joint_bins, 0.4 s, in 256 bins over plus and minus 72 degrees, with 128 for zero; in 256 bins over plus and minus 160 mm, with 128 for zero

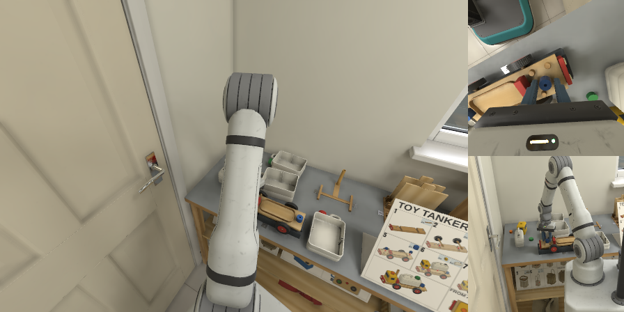R joints 61 34 117 0 29 39, 290 -409 845, 0 0 -100, 98 -18 0, 33. Torso joints 491. Base. Head -51 39. Camera -22 83 1534, 49 -60 -63, -78 -63 0

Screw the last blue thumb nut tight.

128 128 128 129 128 37 76 128 128 128 128 128 128
